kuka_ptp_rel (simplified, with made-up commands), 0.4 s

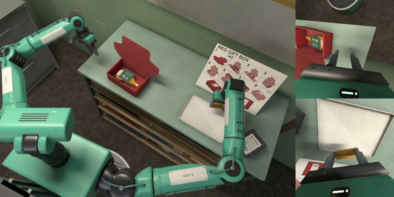R joints 107 61 -104 75 98 -93 1, 640 -523 89, 0 0 -100, -22 97 0, 64. L joints 92 47 -77 85 108 -95 30, 640 248 126, -7 -33 -94, 20 92 -34, 40. Torso joints 458. Base. Camera 32 -320 1060, 44 15 -88, 41 -91 5

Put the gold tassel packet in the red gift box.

R: PTP_REL {A1 2.40, A2 -1.90, A3 -0.41, A4 11.58, A5 1.90, A6 0.28, A7 17.23}
R: GRIP(62.6)
L: PTP_REL {A1 0.17, A2 -0.04, A3 0.05, A4 -0.06, A5 0.09, A6 -0.17, A7 0.06}
SET_torso({t1 -1.9})
